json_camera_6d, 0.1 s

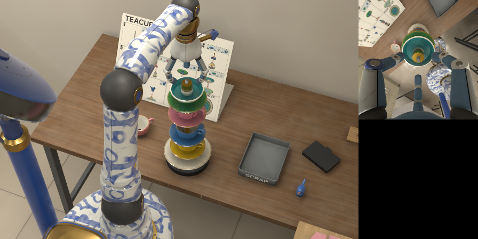R 21 -131 1732, 2 63 78, -3 78 -63, 64, tips 0 -40 147, 34 20 147, -35 20 146. Camera 1686, -2 -63 -78
{"arm": {"position": [0.021, -0.131, 1.732], "rotation": [0.999, 0.007, -0.033, -0.027, 0.776, -0.630], "gripper": 0.064, "thumb": [0.000, -0.040, 0.147], "index": [0.034, 0.020, 0.147], "middle": [-0.035, 0.020, 0.146]}}

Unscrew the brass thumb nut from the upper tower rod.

{"arm": {"position": [0.022, -0.128, 1.736], "rotation": [0.999, 0.007, -0.033, -0.026, 0.776, -0.630], "gripper": 0.047, "thumb": [0.000, -0.030, 0.147], "index": [0.025, 0.014, 0.147], "middle": [-0.026, 0.015, 0.146]}}
